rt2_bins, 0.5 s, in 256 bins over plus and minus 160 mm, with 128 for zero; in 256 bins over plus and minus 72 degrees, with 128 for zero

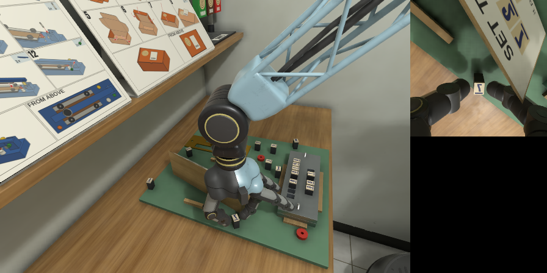R 794 274 55, -4 -4 -100, -78 -63 5, 21, tips 0 -24 176, 30 125 157, 0 21 178, -30 124 157. Camera 696 589 511, 37 -74 -56, -91 -40 -8

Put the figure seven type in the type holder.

0 128 128 126 128 128 128 235 128 131 128 128 128 128 128 124 128 128 128 128
